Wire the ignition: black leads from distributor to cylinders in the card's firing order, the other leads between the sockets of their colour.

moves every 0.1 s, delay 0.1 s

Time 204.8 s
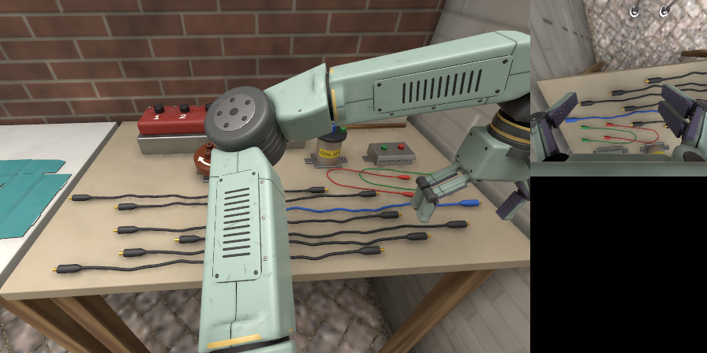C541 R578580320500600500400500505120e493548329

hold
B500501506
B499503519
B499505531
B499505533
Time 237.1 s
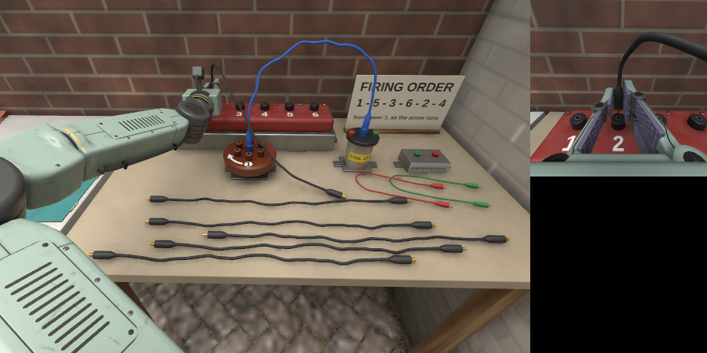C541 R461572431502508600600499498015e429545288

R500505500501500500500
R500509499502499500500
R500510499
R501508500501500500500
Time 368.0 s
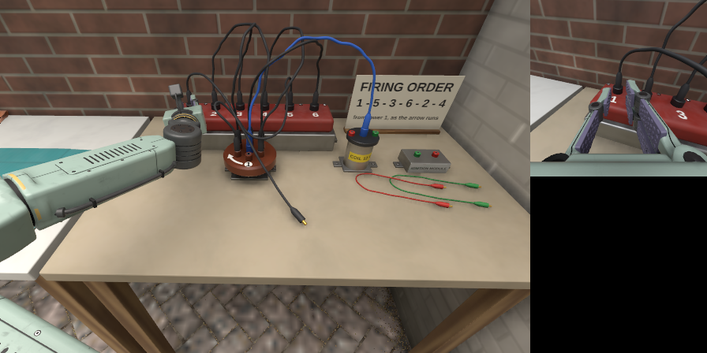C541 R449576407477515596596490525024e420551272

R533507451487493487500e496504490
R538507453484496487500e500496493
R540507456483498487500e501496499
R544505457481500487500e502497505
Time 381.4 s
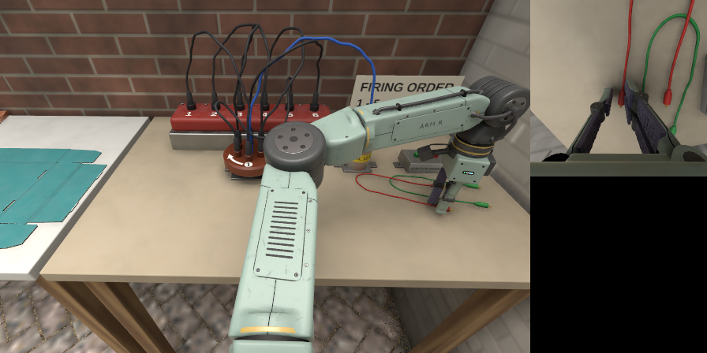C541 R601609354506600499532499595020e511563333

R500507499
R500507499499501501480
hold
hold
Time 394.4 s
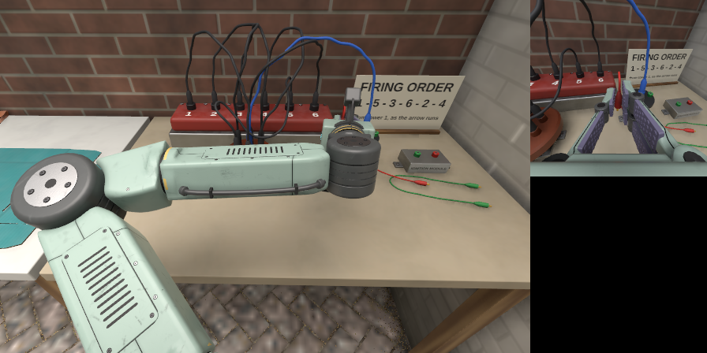C541 R543568378524520595597494477010e438561307

R517510531508526495500e481539487
R514512523505526500500e486516486
R512513519502519501500e494506494
R512513518500512501500e502503503
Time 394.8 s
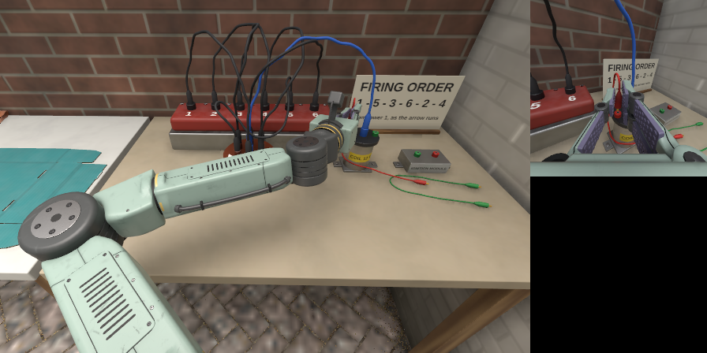C541 R550572390556507583583492445010e433575305

R510510514500506501500
R508507511
R505503506
hold
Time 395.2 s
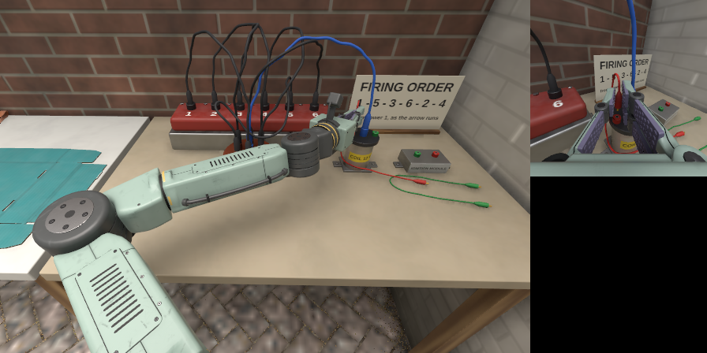C541 R554575396562508578578493438010e435577307

hold
hold
R499506500501500499500
R500511500503500499500
R500512500
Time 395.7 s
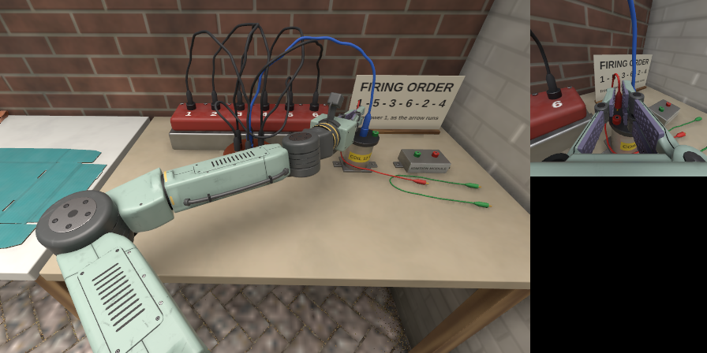C541 R554576396562507578578493438010e435578308

R500510499
R500509499
R500509500
R500507500
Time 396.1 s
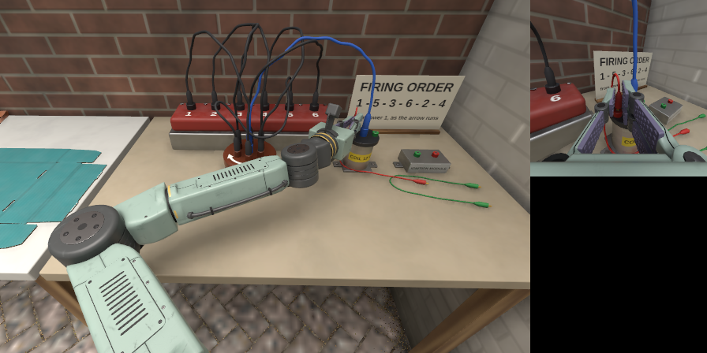C541 R554580396562505578578494438010e435586308

hold
hold
R501512501497500502500
R501517501496500503500
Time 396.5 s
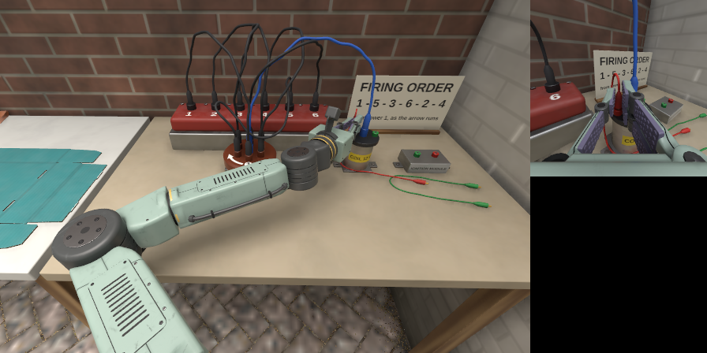C541 R554581396562504578578494438010e436587308

R501514501
R500513501
R500506501497500500500
R500500500498500499500
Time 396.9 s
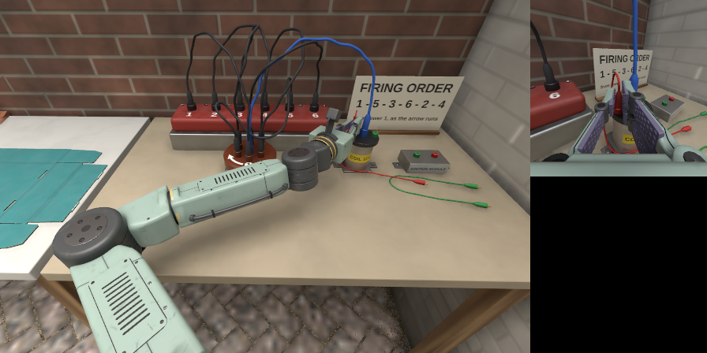C541 R554582396562505578578495438010e436587308

R500498500
R500498500500500500500
hold
hold
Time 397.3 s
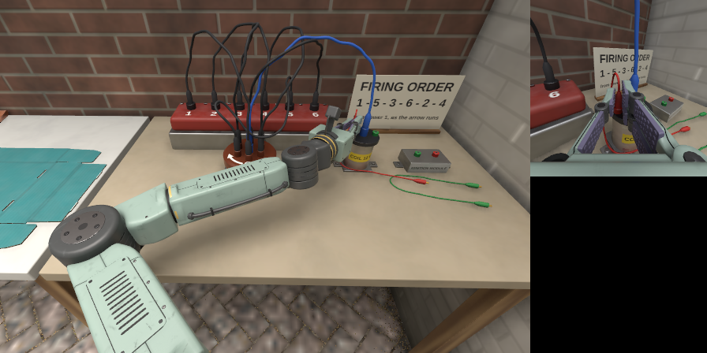C541 R554582396562506578578494438010e435585308

R500498500501500499510
R500498500501500499506
hold
hold
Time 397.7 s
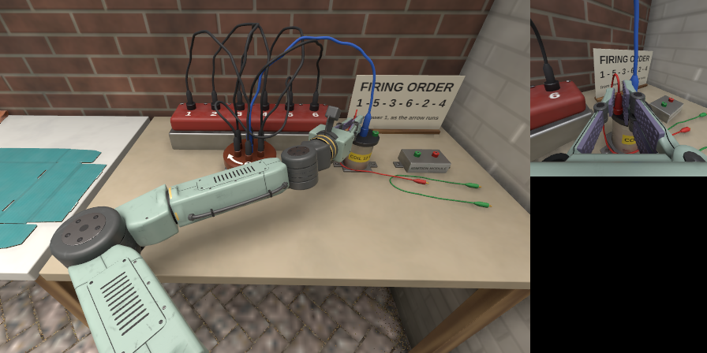C541 R554581396562505578578494438015e436586308

R499501498
R492498490
R485495481498499500500
R485492477488494497500
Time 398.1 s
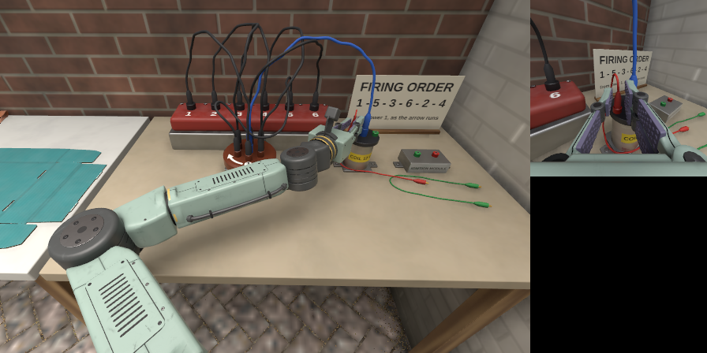C541 R553581394562505578578494438017e434586306

R493491476476489493500
R509494481470485492500e516453514
R521498487468484493500e533456527
R531502493467483494503
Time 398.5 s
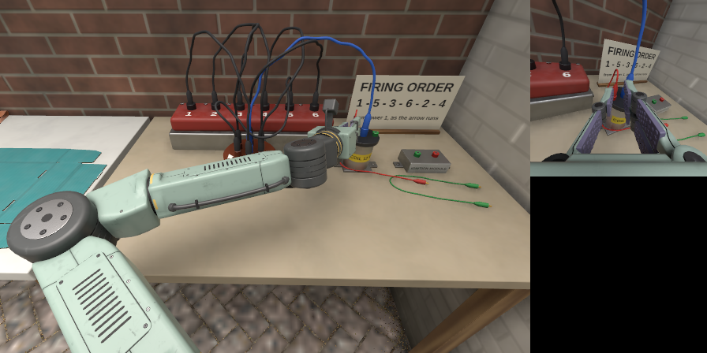C541 R550578385552523582584472455017e434572305

R536503495467482494500
R538504496468482495500
R539506497468481496500
R540507497469480497500
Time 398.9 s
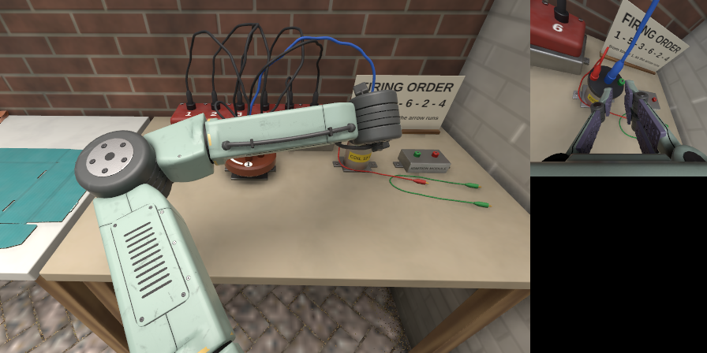C541 R564579383535557574587451496020e455557319

R540508495470480498500
R540508494470479498500e571491516
R540509494471477498500e571495510
R537511494473476499500e570501506
